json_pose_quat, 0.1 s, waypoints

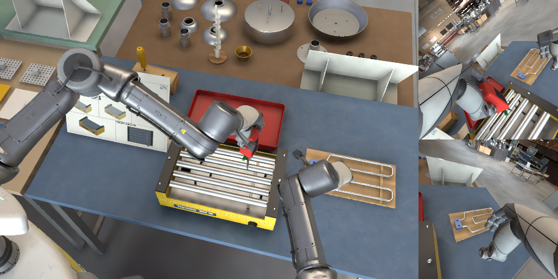R 744 -397 228, 5 17 -98, 90 -43 -3, 49, tips 13 18 134, 25 83 135, 6 84 135, -11 84 131. L 674 -171 344, 2 -1 -100, -100 -2 -2, 36, tips 14 -24 134, 25 -76 135, 7 -76 136, -11 -47 60. Base. Camera 146 -482 1280, 41 36 -84, 61 -79 -4
{"right": {"position": [0.744, -0.397, 0.228], "rotation": [0.062, -0.844, -0.529, -0.066], "gripper": 0.049, "thumb": [0.013, 0.018, 0.134], "index": [0.025, 0.083, 0.135], "middle": [0.006, 0.084, 0.135], "ring": [-0.011, 0.084, 0.131]}, "left": {"position": [0.674, -0.171, 0.344], "rotation": [0.004, -0.716, 0.698, -0.009], "gripper": 0.036, "thumb": [0.014, -0.024, 0.134], "index": [0.025, -0.076, 0.135], "middle": [0.007, -0.076, 0.136], "ring": [-0.011, -0.047, 0.060]}, "base": [0.000, 0.000, 0.000]}

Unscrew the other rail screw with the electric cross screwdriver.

{"right": {"position": [0.739, -0.332, 0.206], "rotation": [0.034, -0.924, -0.380, -0.034], "thumb": [0.013, 0.017, 0.134], "index": [0.025, 0.084, 0.136], "ring": [-0.011, 0.085, 0.131]}, "left": {"position": [0.643, -0.097, 0.342], "rotation": [0.002, -0.754, 0.657, -0.003], "gripper": 0.021, "thumb": [0.014, -0.060, 0.121], "index": [0.023, -0.058, 0.129], "middle": [0.007, -0.058, 0.128], "ring": [-0.011, -0.046, 0.060]}, "base": [0.000, 0.001, -0.001]}
